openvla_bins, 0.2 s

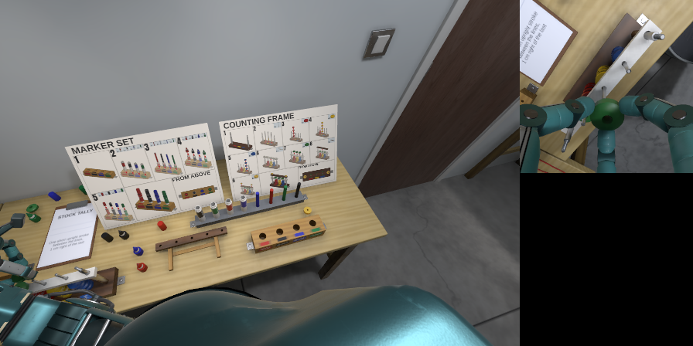R -542 226 509, 1 61 79, 39 73 -57, 28, tips 0 -22 152, 20 11 152, -19 11 152. Base. Head -35 52. Camera 1526, 0 -62 -79

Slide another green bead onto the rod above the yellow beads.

125 135 135 128 128 128 23 128 128 128 128 128 128 128 128 128 128 128 128 128 128
